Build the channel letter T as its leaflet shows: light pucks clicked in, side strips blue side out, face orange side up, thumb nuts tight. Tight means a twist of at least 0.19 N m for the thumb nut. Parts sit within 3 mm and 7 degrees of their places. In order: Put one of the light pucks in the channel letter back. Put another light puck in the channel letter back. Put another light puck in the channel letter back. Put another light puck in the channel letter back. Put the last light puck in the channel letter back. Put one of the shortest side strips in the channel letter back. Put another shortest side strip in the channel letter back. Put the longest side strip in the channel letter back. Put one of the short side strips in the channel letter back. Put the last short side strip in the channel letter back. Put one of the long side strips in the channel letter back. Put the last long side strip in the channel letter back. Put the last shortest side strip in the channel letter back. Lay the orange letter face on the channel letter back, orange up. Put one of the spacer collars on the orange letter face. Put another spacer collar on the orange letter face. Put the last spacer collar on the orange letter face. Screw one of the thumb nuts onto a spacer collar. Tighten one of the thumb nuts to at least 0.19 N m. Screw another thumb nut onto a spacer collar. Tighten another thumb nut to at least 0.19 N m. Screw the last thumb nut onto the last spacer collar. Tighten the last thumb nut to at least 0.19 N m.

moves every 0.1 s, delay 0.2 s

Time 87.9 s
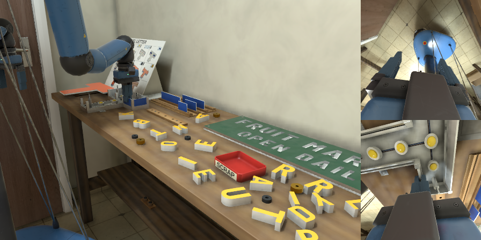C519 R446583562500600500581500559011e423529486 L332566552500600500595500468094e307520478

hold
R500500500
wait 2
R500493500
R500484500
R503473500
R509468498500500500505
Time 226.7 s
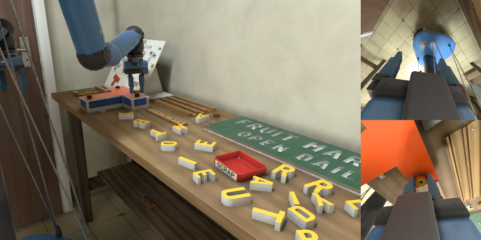C519 R455574564499600500585501553033e436525487 L341566537500600500595500469093e317520462

R500499500501441500500
R500500500501441500500
R500500500500441499500
R500499500500441499500
R500499500500440500487
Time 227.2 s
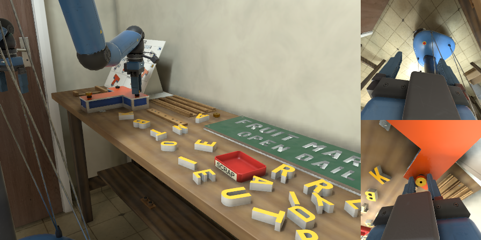C519 R456574564499600500490500599033e436525487 L341566537500600500595500469093e317520462

R500500500500441500500
R500500500500449500500
R500500500500490500500
R500500500500535500500
R500500500500555500500
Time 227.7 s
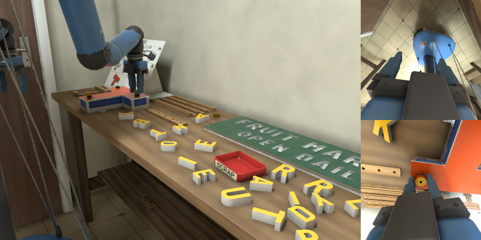C519 R456574564500600499421500561026e436525487 L341566537500600500595500469093e317520462

R500500500500559500500
R500500500500559500492
R499500500500559500500
R499500500500559500500
R500500500500560500500
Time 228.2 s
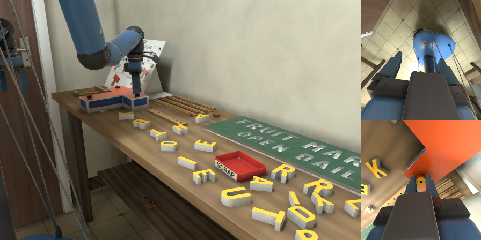C519 R456574564499600500528500596025e436525487 L341566537500600500595500469093e317520462

R500500501500560500500
R500500501500559500500
R500500501500559500500
R500500501500559500500
R500500501500559500500
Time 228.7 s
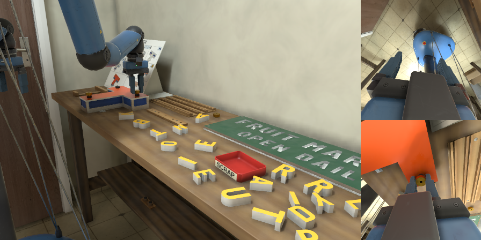C519 R456574564499600501596500527025e436525487 L341566537500600500595500469093e317520462

R500500501500559500500
R500500501500559500500
R500500501500559500500
R500500501500559500500
R500500500500559500500
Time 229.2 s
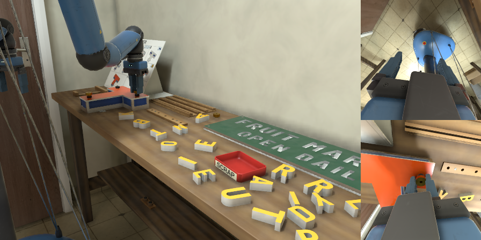C519 R455574564500600501567500426025e436525487 L341566537500600500595500469093e317520462

R500500500500559500500
R500500500500559500500
R500500500500559500500
R500500500499560500500
R500500500500559500500
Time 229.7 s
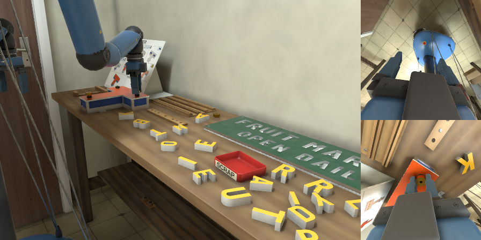C519 R455574564501600500462501407025e436525487 L341566537500600500595500469093e317520462

R500500500500559500510
R500500500500559500507
R500500500500551500500
R500500500500510500500
R500499500500465500500
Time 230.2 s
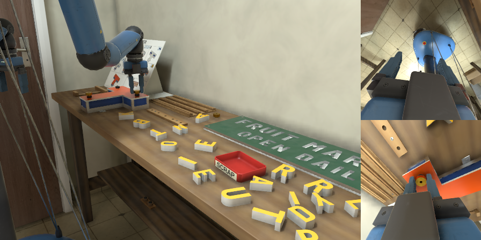C519 R455574564500600499401500489035e436525487 L341566537500600500595500469093e317520462

R500499500500445500500
R500500500500441500500
R500500500500441500500
R500500500500441500500
R500500500500441500500
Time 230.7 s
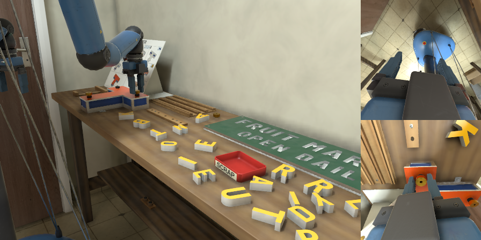C519 R456574564501600500457500410032e436525487 L341566537500600500595500469093e317520462

R500500500500441500500
R500499500500441500500
R500499500500441500500
R500500500500441500500
R500500500500441500500
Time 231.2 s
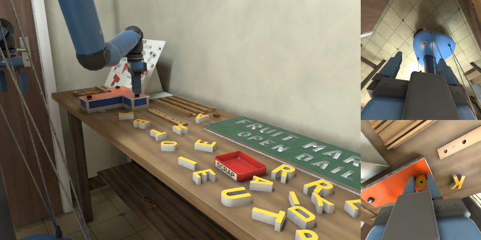C519 R456574564501600501563500422032e436525487 L341566537500600500595500469093e317520462

R500500499500441500500
R500500499500441500500
R500500500500441500500
R500500500500441500500
R500500500500441499500
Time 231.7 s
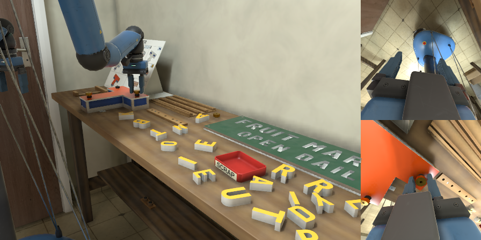C519 R456574564499600501599500511032e436525486 L341566537500600500595500469093e317520462

R500500500500441499500
R499499500500441500500
R499499500500441500500
R500500500500441500500
R500500500500441500500
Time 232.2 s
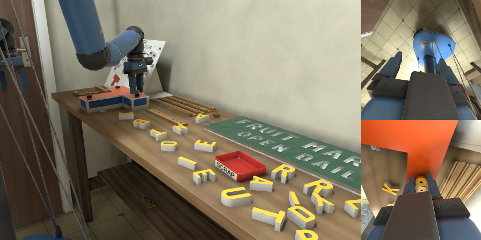C519 R455574564499600500523500597032e436525487 L341566537500600500595500469093e317520462

R500500500500441500500
R500499500500440500487
R500499500500441500500
R500500500501445500500
R500500500500466500500
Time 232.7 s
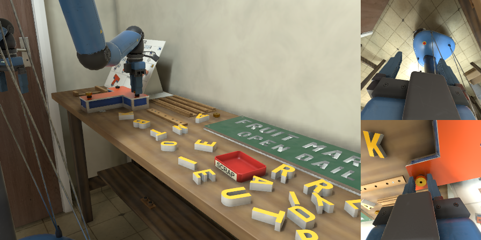C519 R455574564499600499430500571032e436525487 L341566537500600500595500469093e317520462

R500500500500488500500
R500499500
hold
R500499500500500500492
hold
hold
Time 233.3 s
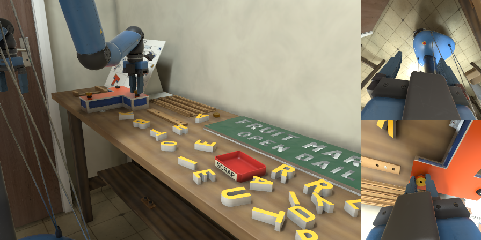C519 R456574564500600499411500546025e436525487 L341566537500600500595500469093e317520462

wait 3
R499498501
hold
hold
R499498501500525500504
R499498501500550500500
R499499500500559500500
R499499500500559500500
R499499500500560500506
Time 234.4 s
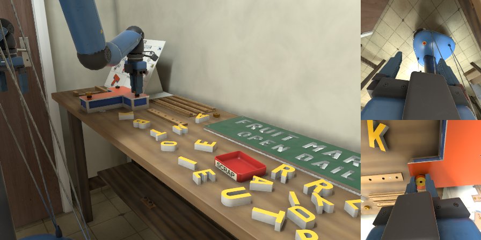C519 R456574564499600499462500592024e436525487 L341566537500600500595500469093e317520462

R499499501500560500500
R499499501500560500500
R499499501500560500500
R499499501500560500500
R499499501500560500500
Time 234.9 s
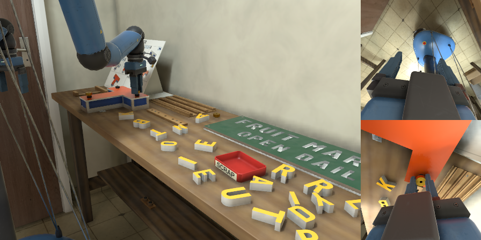C519 R456574564499600501567500574024e436525487 L341566537500600500595500469093e317520462

R499499501500559500500
R499499501500559500500
R499499501500560500500
R499499501500560500500
R500499501500559500500
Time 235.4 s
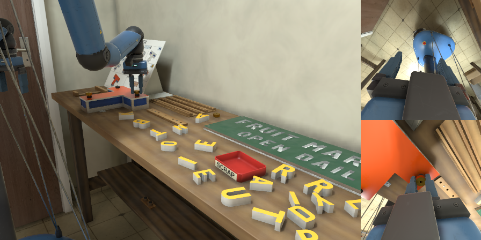C519 R456574564500600501599500483024e436525486 L341566537500600500595500469093e317520462

R500499501500560500500
R500499501500560500500
R500499501500560500500
R500499501500560500500
R500499501500560500500
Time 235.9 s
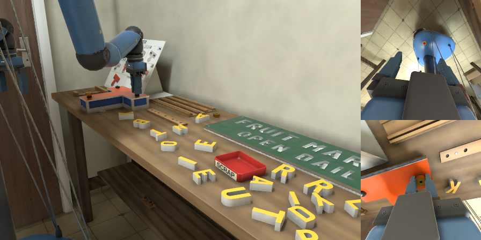C519 R455574564501600500528500404024e436525487 L341566537500600500595500469093e317520462

R500499501500559500500
R500499501500559500500
R500499501500560500500
R500499500500560500510
R500499500500560500509
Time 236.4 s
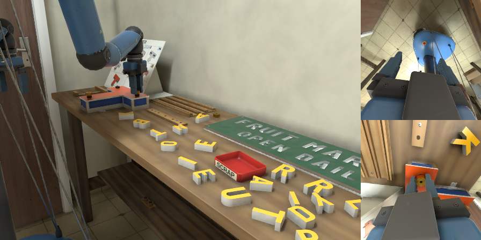C519 R455574564501600500419500441024e436525487 L341566537500600500595500469093e317520462

R500499500500552500500
R500499500500509500500
R500499500500465500500
R500500500500445500500
R500500500500441500500
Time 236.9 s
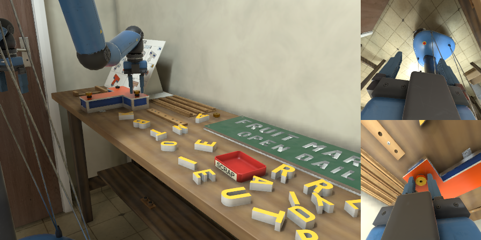C519 R455574564500600500406500466033e436525487 L341566537500600500595500469093e317520462

R500500499500441500500
R500500499500441500500
R500500500500441500500
R500500500500440500500
R500500500500441500500
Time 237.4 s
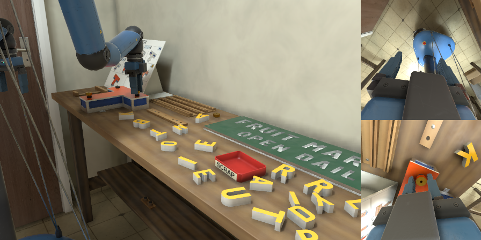C519 R456574564501600500489500401033e436525487 L341566537500600500595500469093e317520462

R500500500500441500500
R500500500500441500500
R500500500500441500500
R499499500500441500500
R499499500500441500500
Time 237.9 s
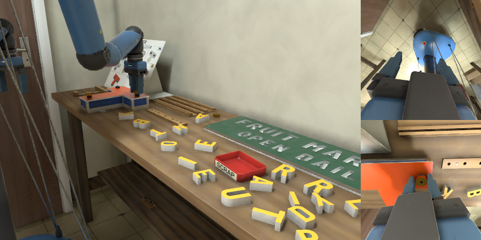C519 R456574564500600501585500447033e436525487 L341566537500600500595500469093e317520462

R500500500500441500500
R500500500500440499500
R500500500500440499500
R500500499500441500500
R500499499500441500500
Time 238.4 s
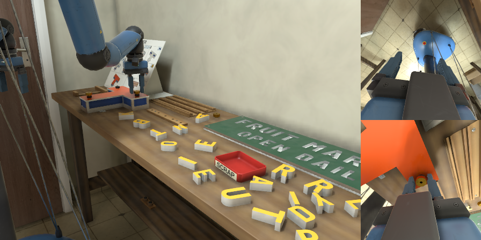C519 R455574564500600501578500563033e436525487 L341566537500600500595500469093e317520462

R500499500500441500500
R500500500500441500500
R500500500500441500488
R500500500500441500500
R500499500500445500500
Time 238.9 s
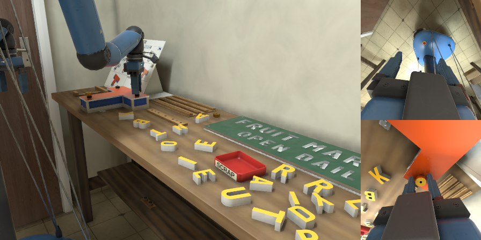C519 R455574564499600500489500599033e436525487 L341566537500600500595500469093e317520462

R500499501501466500500
R500499501500488500500
R500499501500498500495
hold
hold
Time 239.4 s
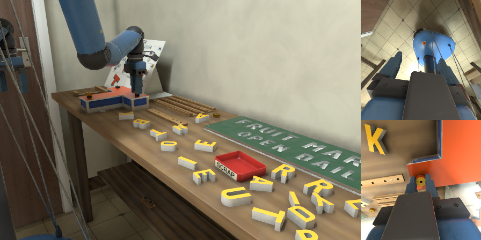C519 R456574564499600499440500580024e436525487 L341566537500600500595500469093e317520462

hold
R499499501500521500500
R499499501500543500500
R499499501500551500500
R499499501500552500500
R499499501500552500500
R499499501500552500500
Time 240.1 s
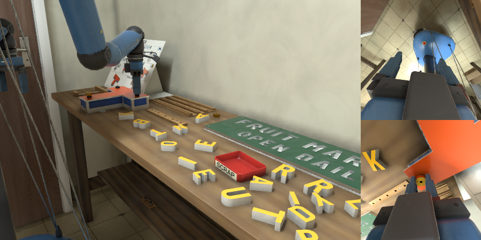C519 R456574564499600500495500600024e436525487 L341566537500600500595500469093e317520462

R499499501500552500500
R499499501500552500500
R499499501500552500500
R499499501500552500500
R499499501500552500500
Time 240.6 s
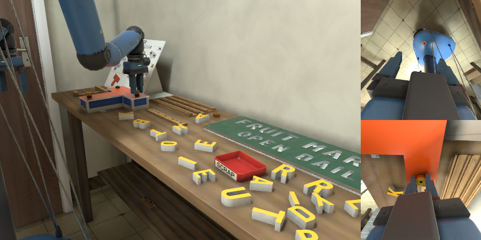C519 R456574564499600501580500560024e436525487 L341566537500600500595500469093e317520462

R499499501500552500500
R499499501500552500500
R500499501500552500500
R500499501500552500500
R500499501500552500500
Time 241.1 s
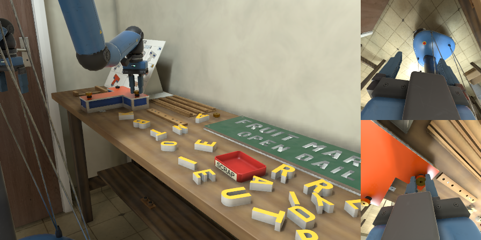C519 R456574564500600501595500468024e436525486 L341566537500600500595500469093e317520462

R500499501500551500500
R500499501500552500500
R500499501500552500500
R500499501500552500500
R500499501500552500500
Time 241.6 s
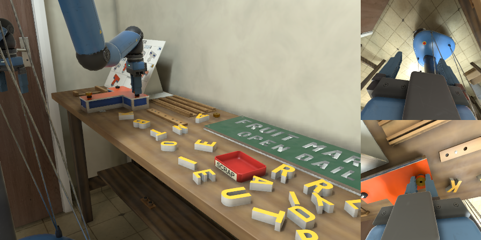C519 R456574564501600500519500402024e436525487 L341566537500600500595500469093e317520462

R500499501500552500500
R500499501500552500500
R500499501500549500500
R500499501500531500500
R500500500500494500500
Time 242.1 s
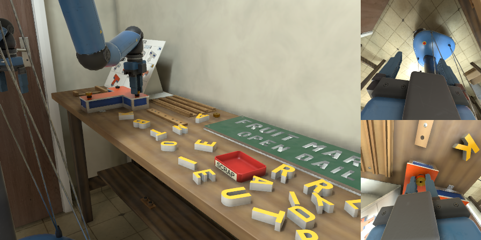C519 R455574564500600499432500427024e436525487 L341566537500600500595500469093e317520462

hold
hold
hold
hold
R500500500500513500500
R500500500500526500500
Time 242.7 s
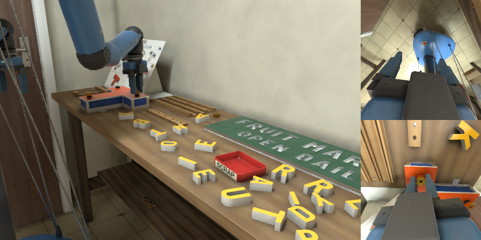C519 R455574564500600499435500424024e436525487 L341566537501600500595500469093e317520462

R500500500500531500500
R500500499500532500500
R500500499500532500500
R500500499500530500500
R500500500500519500500
